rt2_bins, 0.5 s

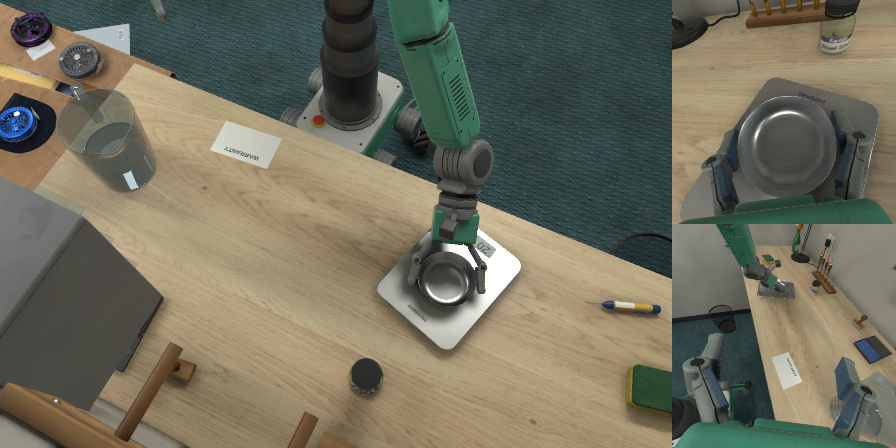R 435 -27 310, 26 81 -52, 93 -35 -7, 116. L 585 520 40, 74 30 -61, 38 -93 0, 100. Camera 940 540 991, -35 -23 -91, -50 87 -3

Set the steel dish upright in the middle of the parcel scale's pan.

0 128 128 128 128 128 128 0 128 128 127 128 128 128 0
